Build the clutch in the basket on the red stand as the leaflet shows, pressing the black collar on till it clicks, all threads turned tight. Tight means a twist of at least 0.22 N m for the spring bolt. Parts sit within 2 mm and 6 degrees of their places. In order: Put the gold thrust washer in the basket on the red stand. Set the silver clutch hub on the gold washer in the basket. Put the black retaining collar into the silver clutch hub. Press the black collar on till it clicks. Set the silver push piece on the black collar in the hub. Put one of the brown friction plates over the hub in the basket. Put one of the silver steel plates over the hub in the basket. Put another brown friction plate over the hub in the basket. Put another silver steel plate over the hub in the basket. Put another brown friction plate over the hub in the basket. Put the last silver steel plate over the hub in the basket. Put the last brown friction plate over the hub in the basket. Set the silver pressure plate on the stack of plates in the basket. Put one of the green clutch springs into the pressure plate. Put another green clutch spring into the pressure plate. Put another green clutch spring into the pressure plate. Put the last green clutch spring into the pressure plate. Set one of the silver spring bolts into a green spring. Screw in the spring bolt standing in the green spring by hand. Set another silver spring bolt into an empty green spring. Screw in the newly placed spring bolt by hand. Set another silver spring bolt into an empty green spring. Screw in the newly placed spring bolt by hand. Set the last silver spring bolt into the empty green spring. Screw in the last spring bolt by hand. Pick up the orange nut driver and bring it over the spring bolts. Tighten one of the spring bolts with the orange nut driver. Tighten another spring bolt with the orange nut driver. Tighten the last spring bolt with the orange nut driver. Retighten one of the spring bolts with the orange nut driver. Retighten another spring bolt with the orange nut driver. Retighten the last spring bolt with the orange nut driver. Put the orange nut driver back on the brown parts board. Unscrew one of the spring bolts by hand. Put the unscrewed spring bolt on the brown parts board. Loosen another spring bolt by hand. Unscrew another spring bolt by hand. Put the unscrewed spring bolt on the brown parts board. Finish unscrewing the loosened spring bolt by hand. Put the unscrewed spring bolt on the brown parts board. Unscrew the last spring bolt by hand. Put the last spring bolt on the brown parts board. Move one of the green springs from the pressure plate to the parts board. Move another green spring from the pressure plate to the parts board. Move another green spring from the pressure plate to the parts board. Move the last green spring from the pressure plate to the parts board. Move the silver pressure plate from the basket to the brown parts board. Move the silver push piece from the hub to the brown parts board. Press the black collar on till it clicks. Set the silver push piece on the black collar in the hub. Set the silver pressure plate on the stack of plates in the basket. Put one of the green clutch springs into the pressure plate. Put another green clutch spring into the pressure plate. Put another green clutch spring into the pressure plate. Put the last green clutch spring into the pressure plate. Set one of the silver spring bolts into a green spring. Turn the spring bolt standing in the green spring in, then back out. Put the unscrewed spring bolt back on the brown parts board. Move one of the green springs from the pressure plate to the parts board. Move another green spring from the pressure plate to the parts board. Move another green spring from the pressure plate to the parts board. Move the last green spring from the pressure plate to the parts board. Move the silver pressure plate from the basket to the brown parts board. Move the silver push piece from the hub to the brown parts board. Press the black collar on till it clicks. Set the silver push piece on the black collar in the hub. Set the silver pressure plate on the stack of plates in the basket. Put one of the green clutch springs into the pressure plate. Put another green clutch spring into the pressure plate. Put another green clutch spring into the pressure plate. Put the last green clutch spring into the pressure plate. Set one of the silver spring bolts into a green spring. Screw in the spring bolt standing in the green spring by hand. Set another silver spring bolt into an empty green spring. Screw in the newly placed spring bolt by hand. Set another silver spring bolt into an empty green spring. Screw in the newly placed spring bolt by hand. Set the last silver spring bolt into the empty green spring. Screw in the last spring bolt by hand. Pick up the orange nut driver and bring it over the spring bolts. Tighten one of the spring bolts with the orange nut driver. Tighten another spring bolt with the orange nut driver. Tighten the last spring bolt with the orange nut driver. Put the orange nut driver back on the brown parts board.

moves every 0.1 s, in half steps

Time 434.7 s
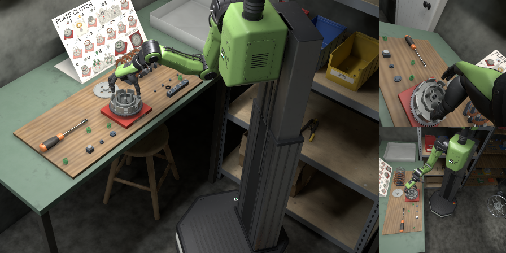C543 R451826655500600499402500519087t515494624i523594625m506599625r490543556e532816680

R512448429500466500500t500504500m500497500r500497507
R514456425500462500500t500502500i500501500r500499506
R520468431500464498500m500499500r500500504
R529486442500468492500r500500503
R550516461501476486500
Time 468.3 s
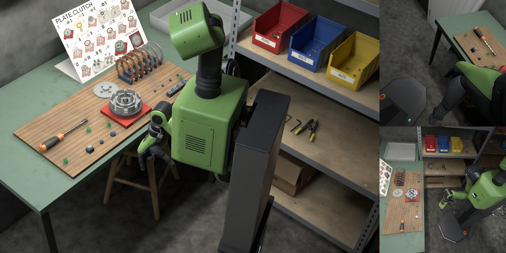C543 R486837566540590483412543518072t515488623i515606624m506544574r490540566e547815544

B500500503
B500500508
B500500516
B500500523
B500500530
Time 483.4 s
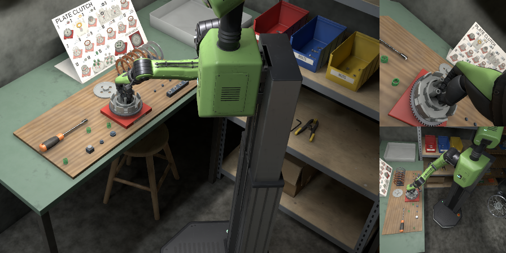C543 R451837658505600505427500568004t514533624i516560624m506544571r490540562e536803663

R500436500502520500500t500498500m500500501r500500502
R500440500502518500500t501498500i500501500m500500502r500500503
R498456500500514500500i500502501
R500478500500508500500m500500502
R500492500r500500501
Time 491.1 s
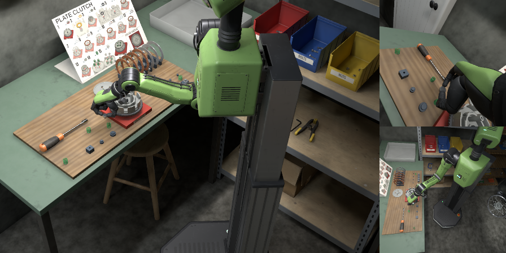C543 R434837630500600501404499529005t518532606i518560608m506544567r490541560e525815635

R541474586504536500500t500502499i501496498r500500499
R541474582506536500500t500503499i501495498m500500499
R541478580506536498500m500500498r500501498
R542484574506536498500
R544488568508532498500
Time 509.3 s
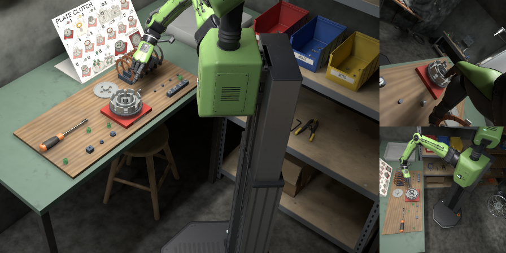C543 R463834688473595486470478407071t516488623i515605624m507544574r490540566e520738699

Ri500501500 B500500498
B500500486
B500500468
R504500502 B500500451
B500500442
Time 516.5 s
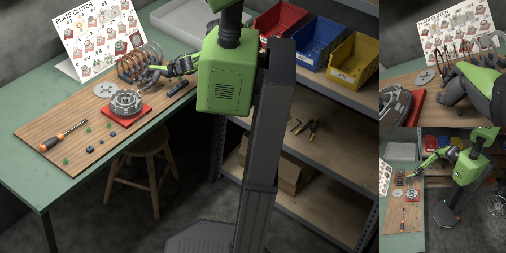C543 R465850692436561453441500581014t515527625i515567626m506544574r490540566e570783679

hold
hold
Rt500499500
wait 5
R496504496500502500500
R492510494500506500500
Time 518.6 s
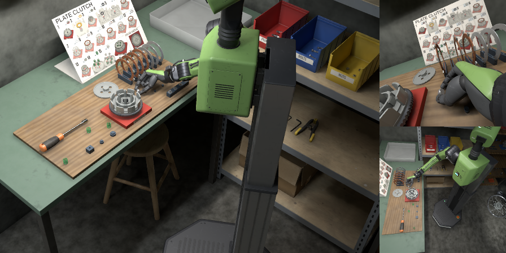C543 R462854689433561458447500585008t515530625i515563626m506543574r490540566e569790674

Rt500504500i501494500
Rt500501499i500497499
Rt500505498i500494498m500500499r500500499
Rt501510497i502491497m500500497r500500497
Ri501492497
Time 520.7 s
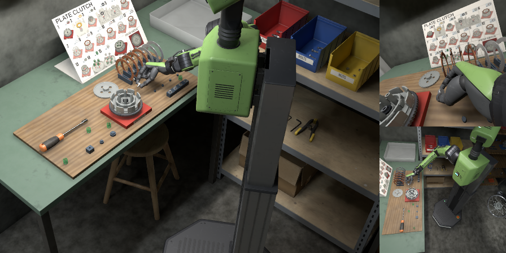C543 R463845690439563451436498577006t516531624i516559625m507545563r490543556e569779683

R497448510512470497500
R496448506514468495500
R494450500512466495500
R496454492510468493500
R495460488508470494500
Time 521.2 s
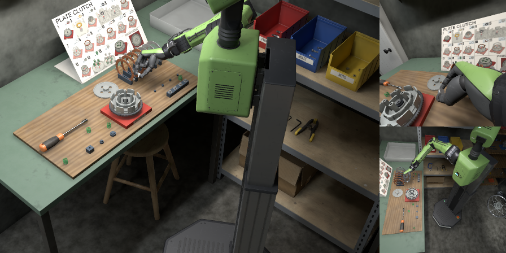C543 R463833691457570443417493556006t516531624i516559625m507545563r490543556e562759696

R497470488506478496500
R498482492504484496500
hold
hold
hold
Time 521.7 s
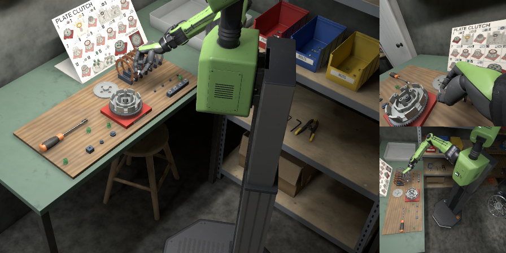C543 R463828689466573441411494545006t516531624i516559625m507545563r490543556e558751699

B500500505
B500500519
R498500498 B500500538
B500500552
R496500496 B500500554
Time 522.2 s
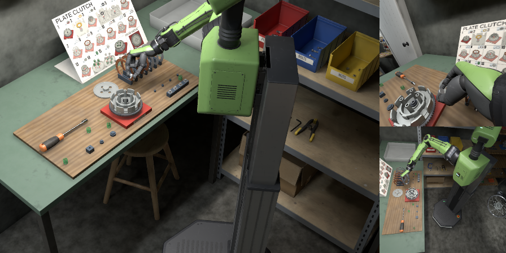C543 R453828681471573438407494537006t516531624i516559625m507545563r490543556e547751699

B500500544
B500500526
hold
R502500504
hold
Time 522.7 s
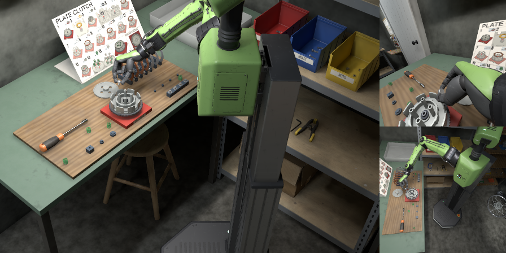C543 R444828672477573436404494529006t516531624i516559625m507545563r490543556e536751699

hold
hold
hold
hold
R499496488504498498500
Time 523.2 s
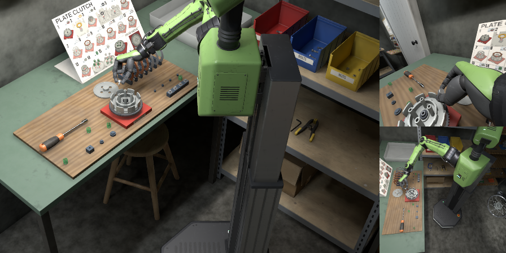C543 R444828672476573436404494529006t516531624i516559625m507545563r490543556e536751699

R498492470508496496500
R495486444516494491500
R494482426521494489500
R500486426528502492500
R511492439530510496500
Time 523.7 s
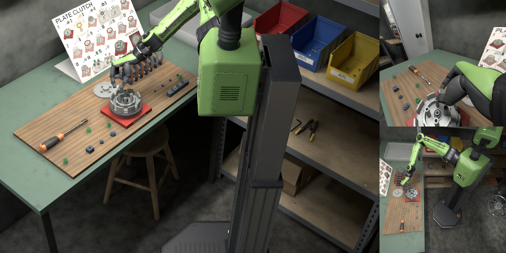C543 R443826659483583447403497526006t516531624i516559625m507545563r490543556e529742700

R522498463530518500500
R529500482528524502500
R526502497526526505500t501513496i501490497
R522502505524528505500
R517502509522530505500
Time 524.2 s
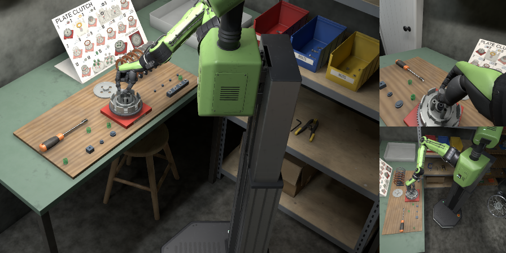C543 R449826656473593473411486543005t516532624i516560625m507545563r490543556e538754698

R510504507520530501500
R506504506518532497500
R500502502516532491500
R496500498513530485500
R494500498511528479500
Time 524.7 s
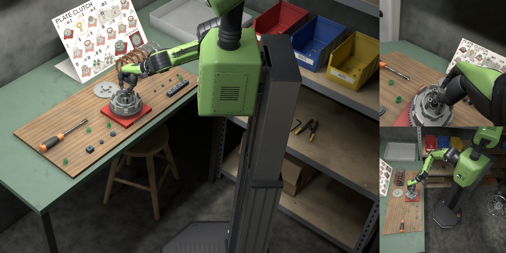C543 R451827658473596495425482563005t516532624i516560626m507545563r490543556e548786680

R494502498507524476500
R496502498503520476500
R498502498499514480500
R498502498499508486500
R498502498500504494500
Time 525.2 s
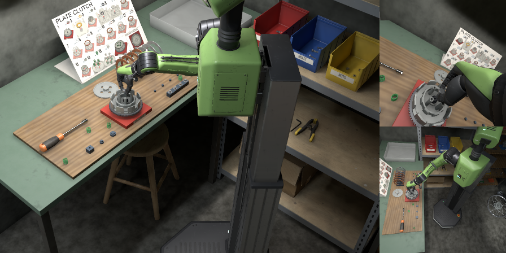C543 R450828657491600501433493574005t516532624i516560626m507545563r490543556e538802665

R500500500
hold
hold
hold
R502510502500496500500t502513496i502488496
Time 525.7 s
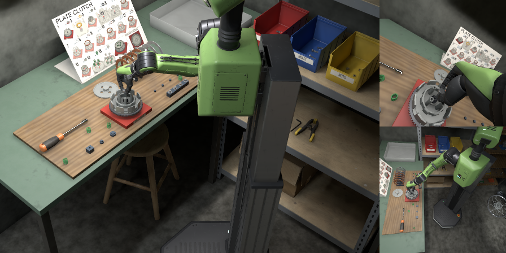C543 R450828657491600501433494574005t516532624i516560626m507545563r490543556e538802665

R504520502500494500500t502514495i502487495
R504524502502490500500i502486495
R502522502502488500500
R502520500502488502500
R502518500502490502500
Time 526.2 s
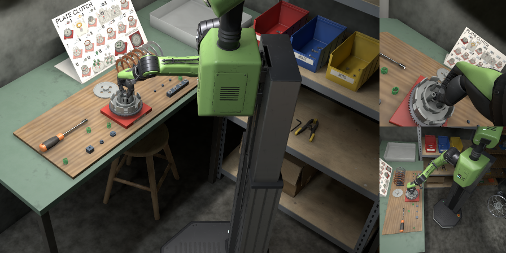C543 R451833658491600501427492568005t516532624i516560625m507545563r490543556e542801666

R500514500500492500500
R500510500500494500500
R500506498500496500500
R500504498500496500500
hold
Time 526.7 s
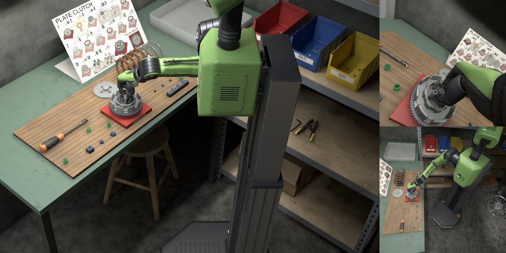C543 R451836657491600502424492564005t516532624i516560625m507545563r490543556e544800666

R500502500500498500500
R502502502
R504502502500500500500
R504500502
R504500500500500498500
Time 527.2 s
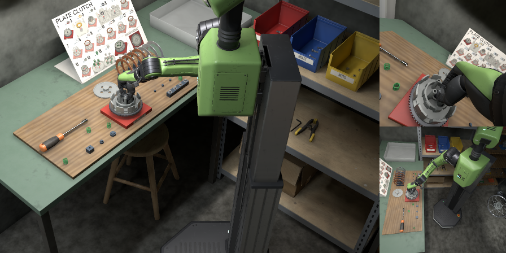C543 R451836658490600502424491564005t517532624i516560625m507545563r490543556e545800667

R502500500504500494500
R500500498505498490500
R498500496505496488500
R498502496505494490500t499514496
R498502496505494490500
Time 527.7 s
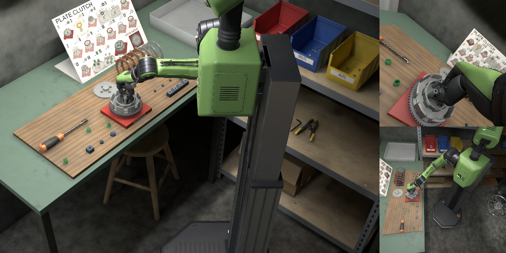C543 R451836658499600506421495561005t517533624i516560625m507545563r490543556e541802664

R498500498505494490500
R498500496505494490500
R498502496505494490500
R498502498504494492500
R500504498502496494500
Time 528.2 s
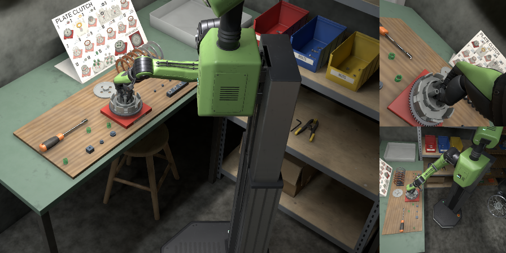C543 R450836657506599510418500557005t516533624i516560625m507545563r490543556e537805661

hold
hold
hold
hold
hold
R502502500500498500500
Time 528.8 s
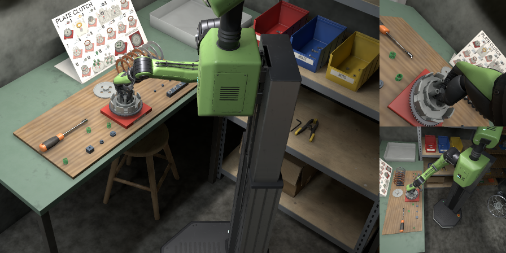C543 R450837657507599510418500557005t516533624i515560625m507545563r490543556e537805660

R502504500
R502504500500498500500
R500504500t500510497i502489496
Rt500503499i501496499
Rt500499500i500501500
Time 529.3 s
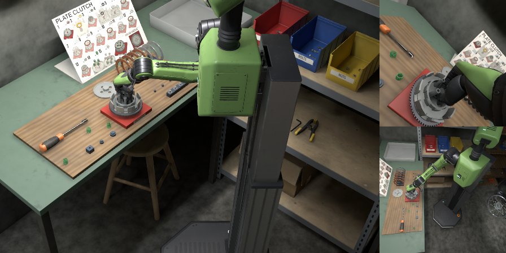C543 R450838657507599510417500556005t516532624i516561625m507545563r490543556e537805660

Rt500498500i500502500
Rt500497500i499503500
Rt500496500i499504500
R500500500i499504500m500500501
Rt500498500i500503500m500500502r500498505
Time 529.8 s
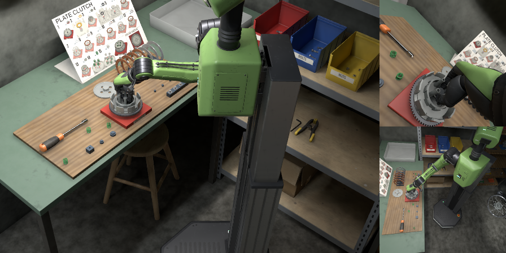C543 R450838657507599510417500556012t516528624i515566626m507545563r490543556e537805660

Rt499499500m500499507r500497506
Rm500499504r500498508
R500498500m499499507
R500486500500502500500m499500505r500500504
R500472500500506500500m500500505
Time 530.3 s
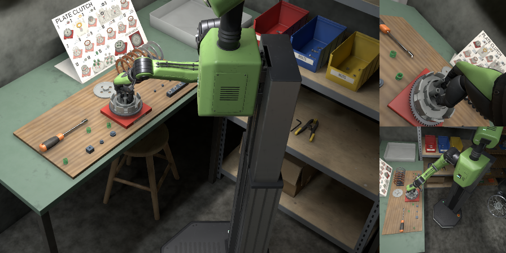C543 R451837657507599510417500556013t515527624i515568626m506543571r490540565e537805660

R500454498500512502500
R500442500500516502500m500500502
R500446500502514502500
R500460500502510500500
R500480500
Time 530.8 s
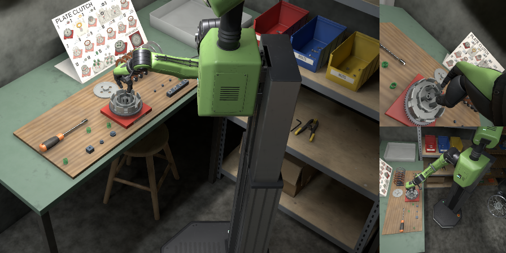C543 R451825657507599510424499565013t515527624i515568626m506543574r490540566e531804662

hold
R500500500500500500500
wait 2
Rt500499501i500501501m500500501
Rt499491502i500511502m499501512
Rt499477502i501523501m498513533
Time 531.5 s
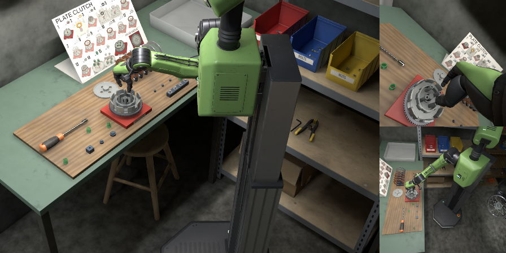C543 R450824657507599510424499565022t515522626i515575627m506543582r490540566e530804662

Rt500468499i504531498m499543546
Rt501470497i508526497m499557537
Ri507516497m502544516
Rm502525502
Rm501510499
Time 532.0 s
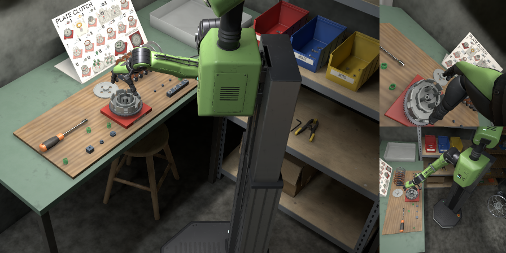C543 R450824657507599510424499565096t515488623i523606624m506603625r490540566e530804662

hold
Rm500502500
R500496500
R500482500e500482500
R500464500e500464500
R500450500e498454500
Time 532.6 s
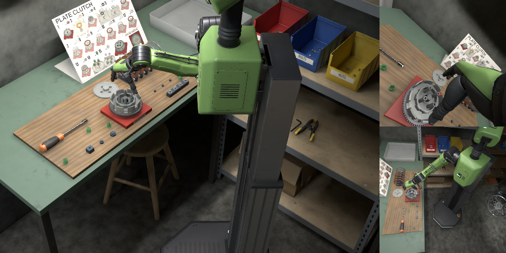C543 R450820657507599510424498565096t516488623i523606624m506606625r490540566e530801662

R502446500e496454500
R500446500e496454500
R500450500e498454500
R500460500e502456500
R500476500e506464500
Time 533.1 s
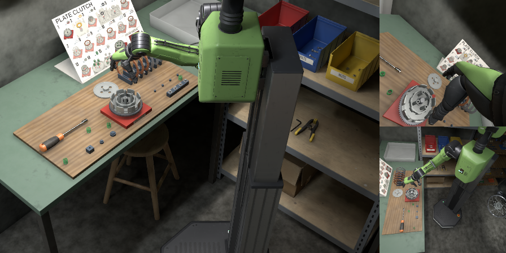C543 R450808657507599511424498565096t516488623i523606624m506606625r490540566e530789662

hold
hold
hold
hold
hold
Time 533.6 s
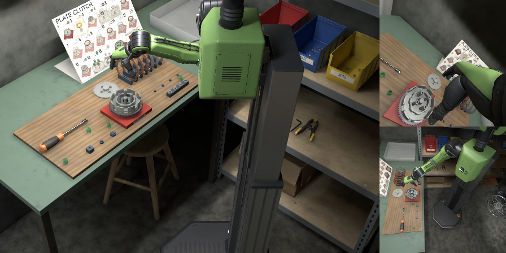C543 R450807657507599510424499565096t516488623i523606624m506606625r490540566e530787662

B500500496
B500500486
B500500476
R502500502 B500500477
R502500500
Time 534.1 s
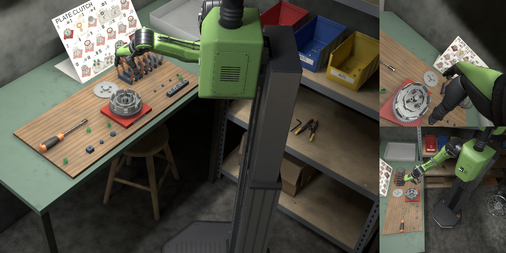C543 R455807662507599510428499569096t516488623i523606624m506606625r490540566e535787663

hold
hold
hold
hold
hold
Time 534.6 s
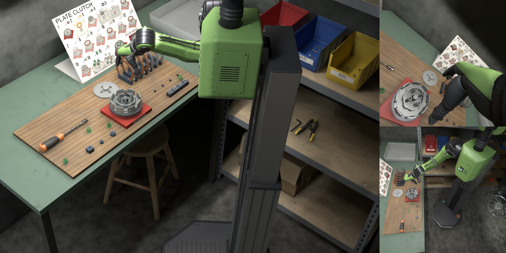C543 R455807663507599510428499569096t515488623i523606624m506606625r490540566e535787663

R500502502502496500500t500507501i500498501m500497500
R500504504504490500500t500516501i500489501m500489500
R499508510510482501500t499516501i500489501m500488500
R499512514512476501500t499513500i500488500m500488500
R501518518514470501500t500513500i501489500m500488500
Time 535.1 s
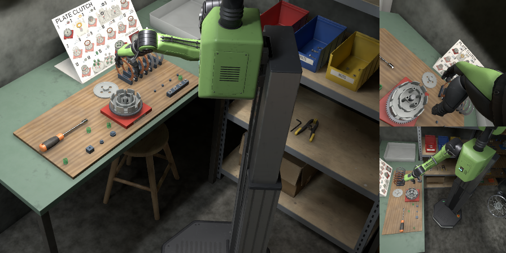C543 R455808665506599516420495560074t515505624i523594625m506594625r490540566e539785665

R501518518516468501500t500515500i500488500m500488500
R499518516516466501500t500515500i500489500m500488500
R499518516516466499500t500512500i500489500m500488500
R499518516516466499500t500509500i500488500m500488500
R499518516516466501500t500508500i500488500m500488500
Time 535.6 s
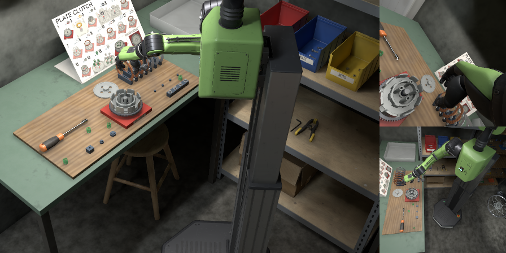C543 R455813670499595531406488533035t515524624i524575626m506574625r490540566e548778672

R499518516516464501500t500508500i500487500m500488500
R499518518516464499500t500501500i500498500m500499500
R499518518516466499500t501506498i500496499m500497499r500501499
R499518518514466499500t500499500m500499500r500501500
R499518516514466499500t500504499i500495499m500495499r500500499
